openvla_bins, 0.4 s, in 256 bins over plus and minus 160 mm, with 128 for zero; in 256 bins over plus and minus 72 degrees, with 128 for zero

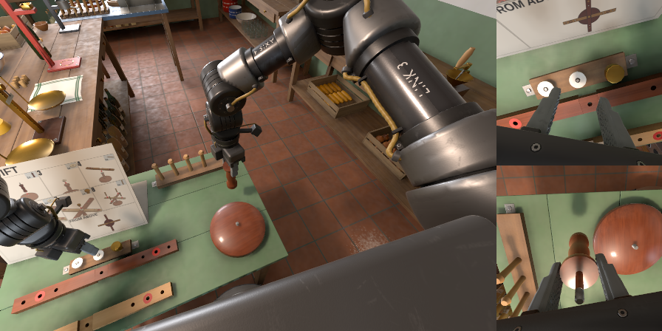R -58 5 643, -1 60 80, 54 67 -50, 42. L -467 239 580, 0 60 80, 99 11 -8, 48. Base. Camera 703, 0 -60 -80

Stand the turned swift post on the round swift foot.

141 163 101 127 80 65 69 128 128 128 128 128 128 112 128 128 128
